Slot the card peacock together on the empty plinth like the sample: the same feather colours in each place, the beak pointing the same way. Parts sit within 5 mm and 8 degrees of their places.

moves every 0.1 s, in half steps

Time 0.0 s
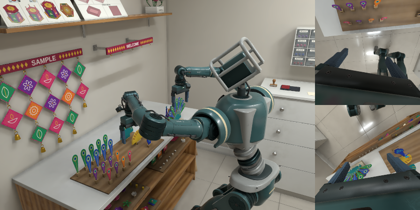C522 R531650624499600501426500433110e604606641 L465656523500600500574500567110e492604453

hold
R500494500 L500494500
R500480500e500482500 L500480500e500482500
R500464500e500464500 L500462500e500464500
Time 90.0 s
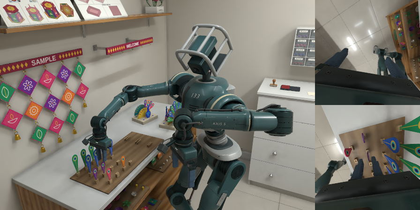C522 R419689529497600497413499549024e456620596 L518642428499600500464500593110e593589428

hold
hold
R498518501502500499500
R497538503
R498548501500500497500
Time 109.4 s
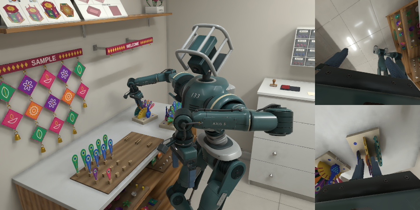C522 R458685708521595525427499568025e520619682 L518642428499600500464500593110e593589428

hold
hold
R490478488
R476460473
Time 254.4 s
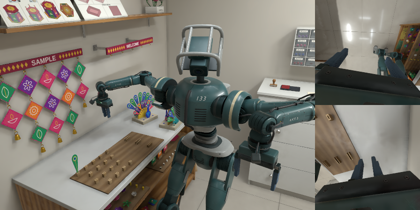C522 R407675633506600504418502558024e476614653 L577642419500600500423500564110e643590455

R473496386488496510500
R474498385488496510500e458510483
R474498385486496508500e456514477
R474498385486496508500e450510473
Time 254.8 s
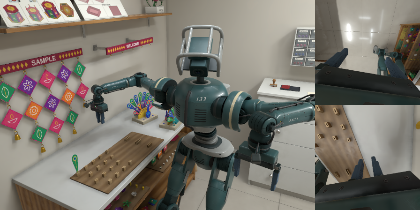C522 R402674612500600497417502556024e467616649 L577642419500600500423500564110e643590455

R474498385489498509500e448502470
R473500386489498509500e447502466
R473500386488496507500
R473500386488496507500
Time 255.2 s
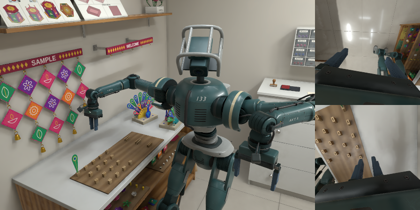C522 R396674584494599487415502553024e456616642 L577642419500600500423500564110e643590455

R473500386489496509500
R471502387488496510500
R471502387486496508500
R470504386488498507500
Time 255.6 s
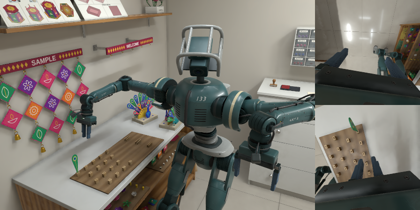C522 R390674560489597479414501551024e444616631 L577642419500600500423500564110e643590455

R470504386489498509500
R471506393489498509500
R474506403491496508500
R481518431494498505500e474498452
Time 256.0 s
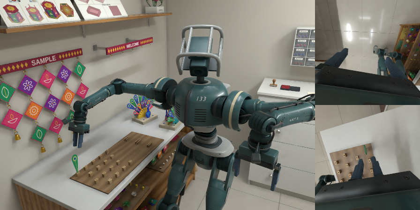C522 R384675538484595472413500549024e434616617 L577642419500600500423500564110e643590455

R490526462e483498473
R496520488498500501500
hold
hold
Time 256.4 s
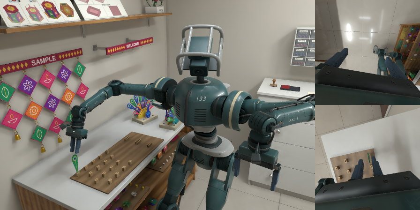C522 R383678533483594470413499549024e432616612 L577642419500600500423500564110e643590455

hold
R500500500
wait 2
R500518500
R500538500
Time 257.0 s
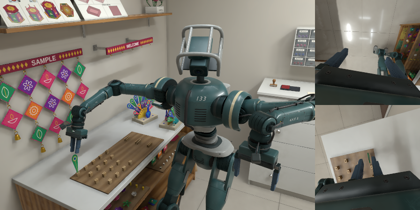C522 R383679533483594470413499549024e432616612 L577642419500600500423500564110e643590455

R500546500
R498538501
R498526501
R500518500
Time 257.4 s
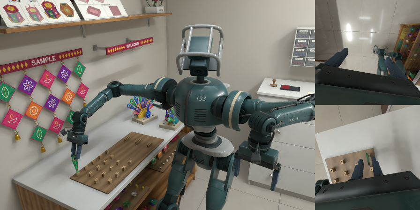C522 R383687533483594471413499549024e432618611 L577642419500600500423500564110e643590455

R502512499
hold
R500502500
R500500500500500500476
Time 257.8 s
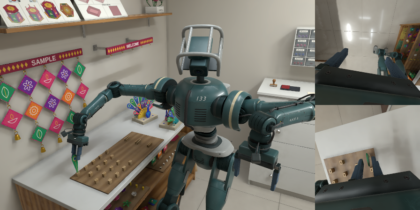C522 R383689533483594470413499549024e431618611 L577642419500600500423500564110e643590455

hold
hold
hold
hold
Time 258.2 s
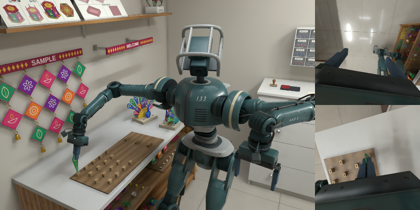C522 R383689533483594470413499549002e431618611 L577642419500600500423500564110e643590455

hold
hold
hold
R500476500
R500452503
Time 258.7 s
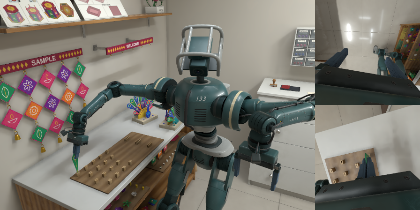C522 R383686533483594470413499549001e432618611 L577642419500600500423500564110e643590455

R504440512502500499500
R509446531505500496500
R517464563511502491500
R525484592517504489500
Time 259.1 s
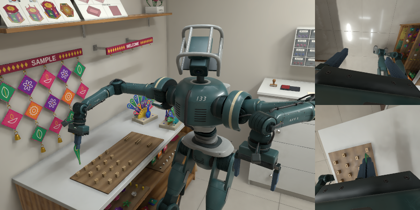C522 R385677542486596476413500550001e434616617 L577642419500600500423500564110e643590455

R532498607518504488500
R533502612517504486500
R534504613519504485500
R533506615520504487500
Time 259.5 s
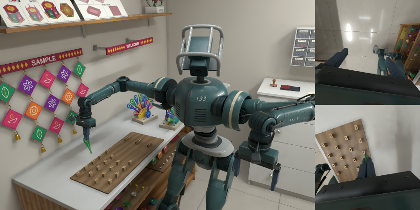C522 R392677566495599489415502552001e442615629 L577642419500600500423500564110e643590455

R533508612518504488500e544506549 Le500500500
R534510613518504488500
R533510612517504486500
R534512613517504486500
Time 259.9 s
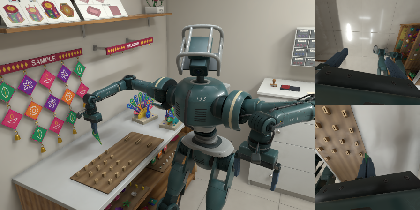C522 R399679590504600501417503555001e452616639 L577642419500600500423500564110e643590455

R534512613517504486500
R533514612518504488500e543496535
R533514612517504489500e542498530
R533514612517504489500e542498527
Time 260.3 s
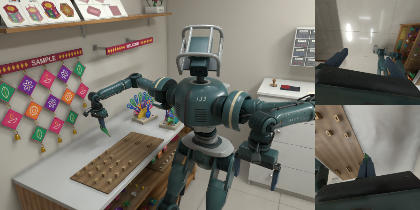C522 R406682613513598513419503558001e461615646 L577642419500600500423500564110e643590455

R534514613518504488500e539492523
R533514612518504488500e532492518
R533512612517504486500e530486515
R533510612517504486500e526490513
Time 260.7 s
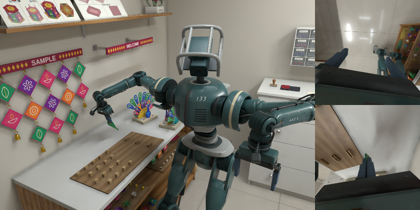C522 R413685634521595523420503560001e468613650 L577642419500600500423500564110e643590455

R533508612518504488500
R532508610518504488500
R532508613520504487500
R532506613522504485500e503490500
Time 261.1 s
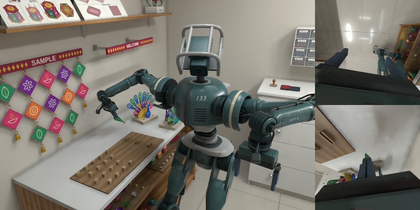C522 R420687661532588536423502563001e472610652 L577642419500600500423500564110e643589455

R532502613522506485500e500500500
R532498613523506484500e492498496
R530496611523504484500e482500494
R528496603523504484500e480500491
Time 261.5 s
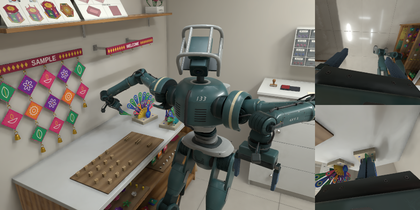C522 R427687684543576548425501567001e471610651 L577642419500600500423500564110e643590455

R526500577515504490500e486506496
R523506548508502494500
R515508522
hold
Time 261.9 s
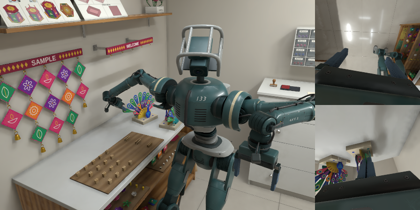C522 R431687694547572551426500568001e469611650 L577642419500600500423500564110e643590455

R500500500
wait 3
R498500501
R499498506498502501500
R502498509497502503500
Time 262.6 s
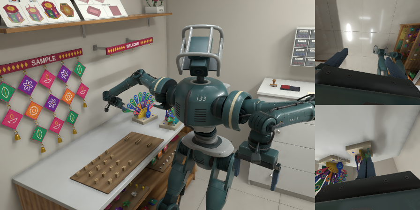C522 R431687694547572551427500568001e469611650 L577642419500600500423500564110e643590455

R506500508
R506504508
R506506508
R506506508
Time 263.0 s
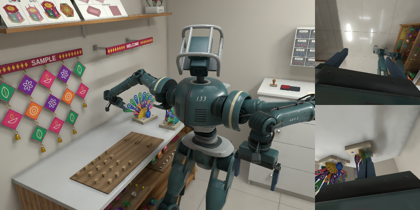C522 R432688696547573550427500568001e470611651 L577642419500600500423500564110e643590455

R508504507
R508504507
R508506507
R506506508
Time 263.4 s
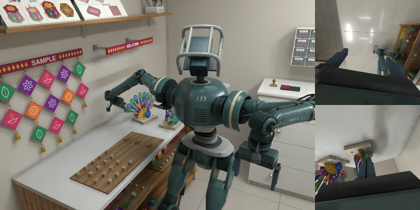C522 R434689697547573550427500568001e471611651 L577642419500600500423500564110e643590455

R508506509
R506504508
R505504506
R504502505500500500523
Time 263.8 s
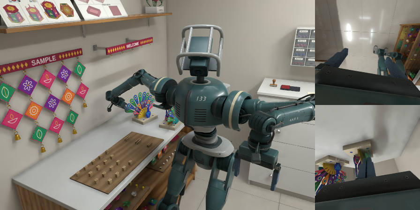C522 R435690699547573550427500568001e471611651 L577642419500600500423500564110e643590455

hold
hold
hold
hold
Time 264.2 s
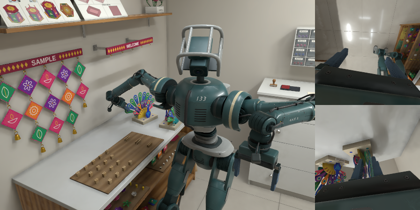C522 R435690699547573550427500568024e471611651 L577642419500600500423500564110e643590455

hold
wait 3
Re487484493
Re476470486
R502500499e468468482
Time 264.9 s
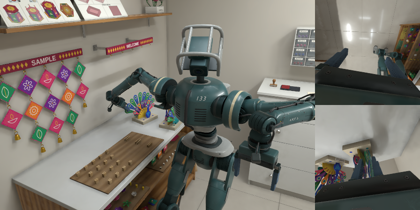C522 R435690699547573550427500568024e469608650 L577642419500600500423500564110e643590455

Re471474483
Re471474480
Re470476478
R500500500499500498500e470482478
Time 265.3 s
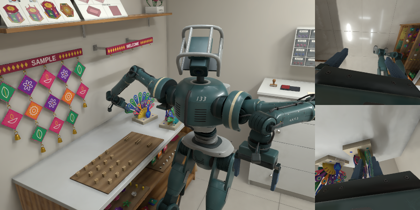C522 R435690699547573550427500568024e463602646 L577642419500600500423500564110e643590455

Re470486478
Re470484475
Re473486476
Re474490477
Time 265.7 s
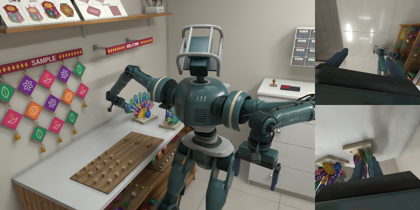C522 R435690699547573550427501568024e457599641 L577642419500600500423500564110e643590455

Re477494480
Re477492478
R499498498e476492476
Re477496478
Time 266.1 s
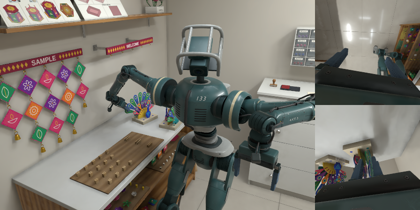C522 R435690699547573550427501568024e451598636 L577642419500600500423500564110e643590455

Re479500481
Re479500481
Re480498478
Re479504481
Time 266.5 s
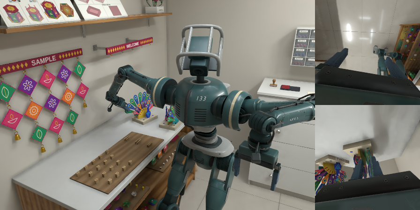C522 R435690699547573550427501568024e447597632 L577642419500600500423500564110e643590455

Re481504479
R499500498e482504481
Re482504481
Re483506483
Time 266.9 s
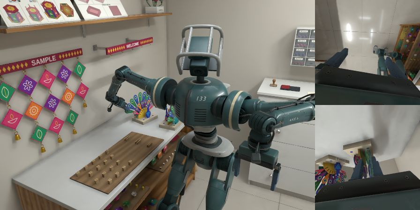C522 R435690699547573550427501568024e443598628 L577642419500600500423500564110e643590455

Re483508483
Re486506483
Re485508481
R499500498e485508481
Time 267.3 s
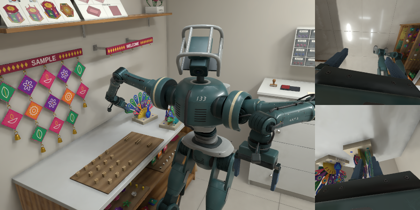C522 R435690699547573550427501568024e440600624 L577642419500600500423500564110e643590455

Re485510481
Re485512484
R500502500e485514481
R494494492e487504480
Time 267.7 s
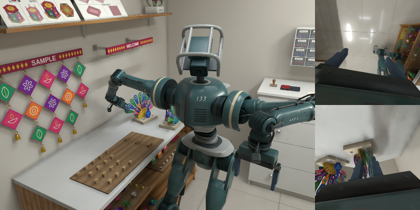C522 R435690699547573550427501568024e437602620 L577642419500600500423500564110e643590455

R481480479e488488476
R475454472
R484426474498500501500
R500408474494500505500
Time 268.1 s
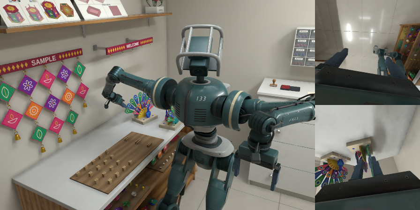C522 R431681694546573550426500568024e435596614 L577642419500600500423500564110e643590455

R522406464490502510500
R542418451486502514500
R560438437481500518500
R566448429478500520500
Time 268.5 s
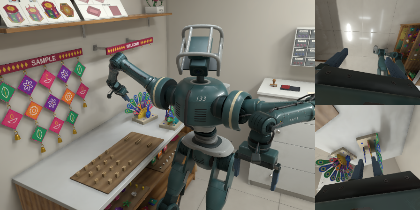C522 R439664685539582542426500568024e442574605 L577642419500600500423500564110e643590455

R563444429475502523500
R552440440475502520500e587410487
R539450459480500516500e564440484
R526460472483500511500e518474465
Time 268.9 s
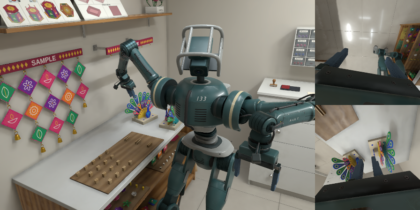C522 R451652672524593527427500568024e458555602 L577642419500600500423500564110e643590455

R520464477486502508500e467508439
R515462478488502510500e448526432
R512460480489500512500e455528444
R512460483489498512500e470520463
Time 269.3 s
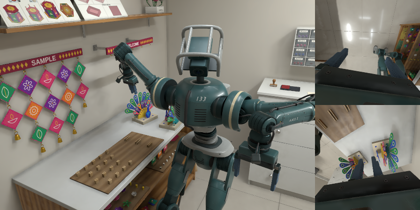C522 R454643668518597519427500568024e451558590 L577642419500600500423500564110e643590455

R507474489492500509500e483512483
hold
hold
hold
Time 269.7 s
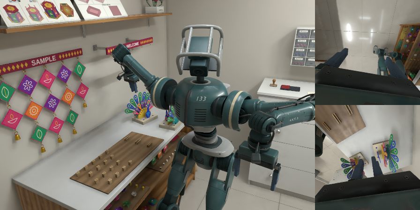C522 R455641667515598516427500568024e449560587 L577642419500600500423500564110e643590455

hold
hold
hold
hold
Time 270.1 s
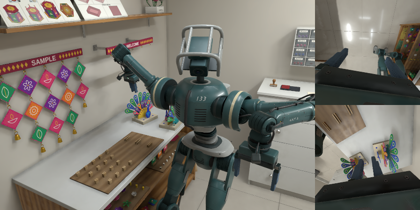C522 R455641667515598516427500568024e449560587 L577642419500600500423500564110e643590455

hold
hold
hold
hold
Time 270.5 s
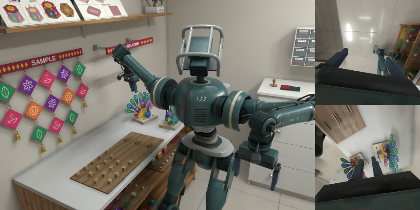C522 R455641667515598516427500568024e449560587 L577642419500600500423500564110e643590455

done
